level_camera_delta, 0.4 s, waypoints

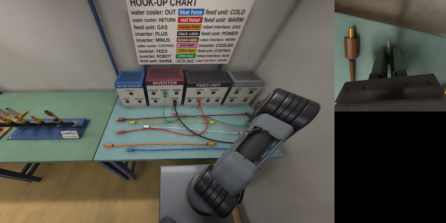R 579 610 421, 37 92 16, 39 0 -92, 16. Base. Camera 628, 0 76 65, 100 0 0

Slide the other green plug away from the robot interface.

R500500500500500500492 B500500500
